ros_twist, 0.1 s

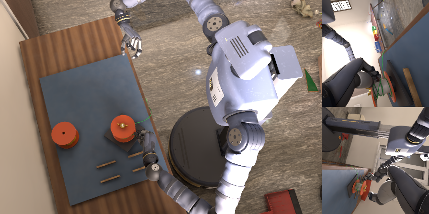R 436 -287 1010, 40 75 -53, -86 51 8, 37, tips 15 21 124, 24 72 126, 6 73 126, -10 40 66, -22 39 60. L 450 60 883, 64 -61 -46, 66 75 -8, 0, tips 17 -47 124, 25 -52 126, 7 -47 125, -10 -43 56, -22 -41 51. Base. Camera 429 506 2355, -7 -36 -93, -99 15 1

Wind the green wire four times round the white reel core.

right_twist: {linear: {x: 0.000, y: 0.000, z: 0.000}, angular: {x: 0.00, y: 0.00, z: 0.00}}
right_gripper: {position: 0.036}
right_thumb: {thumb_x: 0.000, thumb_y: 0.000, thumb_z: 0.000}
right_index: {index_x: 0.000, index_y: 0.000, index_z: 0.000}
right_middle: {middle_x: 0.000, middle_y: 0.000, middle_z: 0.000}
right_ring: {ring_x: 0.000, ring_y: 0.000, ring_z: 0.000}
right_little: {little_x: 0.000, little_y: 0.000, little_z: 0.000}
left_twist: {linear: {x: 0.111, y: 0.090, z: 0.016}, angular: {x: -0.06, y: 0.01, z: -0.36}}
left_gripper: {position: 0.000}
left_thumb: {thumb_x: 0.000, thumb_y: 0.000, thumb_z: 0.000}
left_index: {index_x: 0.000, index_y: 0.000, index_z: 0.000}
left_middle: {middle_x: 0.000, middle_y: 0.000, middle_z: 0.000}
left_ring: {ring_x: 0.000, ring_y: 0.000, ring_z: 0.000}
left_little: {little_x: 0.000, little_y: 0.000, little_z: 0.000}
cmd_vel: {linear: {x: 0.000, y: 0.000}, angular: {z: 0.00}}
